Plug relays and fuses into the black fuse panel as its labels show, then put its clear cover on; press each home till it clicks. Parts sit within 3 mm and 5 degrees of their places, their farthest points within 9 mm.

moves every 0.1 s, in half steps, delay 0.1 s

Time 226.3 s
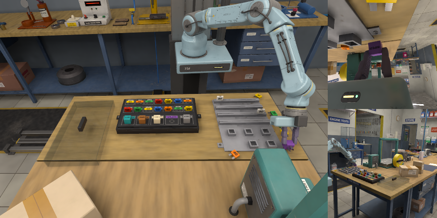C541 R609642365496581442600501494025e595560464

R500500498494586439500
R500500500495588437500
R498500500494586439500
R498496502494582441500
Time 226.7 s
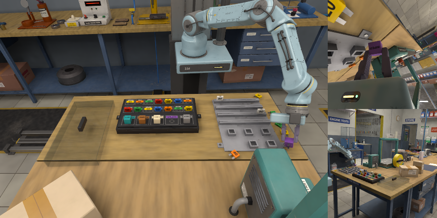C541 R609642365495581442568460438025e600563466

R487480505493562455500
R471466509493540471500
R448468515492530477500
R429478521492528477500
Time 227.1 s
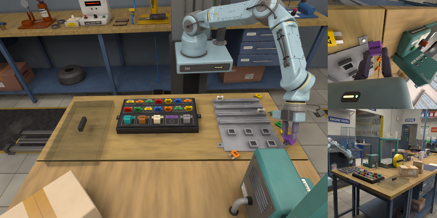C541 R604637367496580440522442421025e600556469

R421486524492528477500
R421486524492528477500
R423488524492528477500
R421490524492526477500
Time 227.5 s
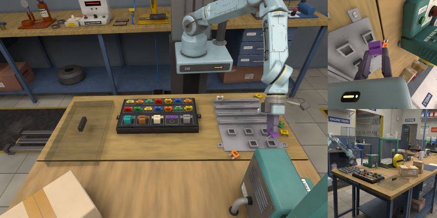C541 R587634372496577436494436423025e587543468

R421490524492526477500
R421488524493526475500
R423488524493526475500
R423490524493526475500
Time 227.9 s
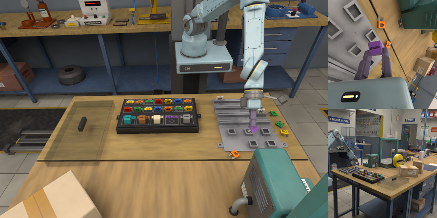C541 R570631377496573432467435431025e564532465

R423490524493526473500
R423490522493524473500
R421490524493524473500
R423492524493524473500
